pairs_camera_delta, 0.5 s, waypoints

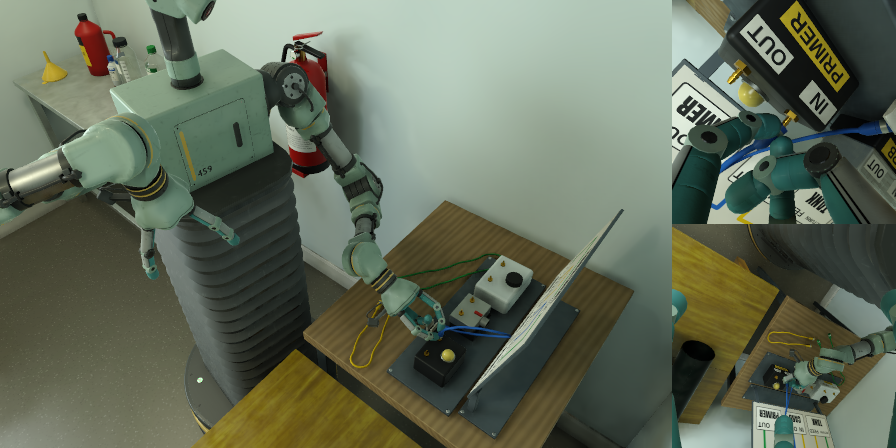R -254 21 884, 12 52 85, 60 -72 35, 142, tips 0 -82 147, 71 41 147, -71 41 147. L 229 248 1190, 71 70 -8, -20 31 93, 19, tips 0 -29 102, 9 -6 146, -10 -8 145. Base. Camera 1890, -4 -72 -69

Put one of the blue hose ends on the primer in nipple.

R: position x=+1 y=+0 z=+0 | L: position x=+0 y=+0 z=+7 rotation rx=+0.4 ry=-0.3 rz=+0.1 grip=-15 thumb thumb_x=+0 thumb_y=+0 thumb_z=+0 index index_x=-14 index_y=+7 index_z=-9 middle middle_x=+13 middle_y=+5 middle_z=-7 | base forward=+0 left=+0 turn_left=+0.0
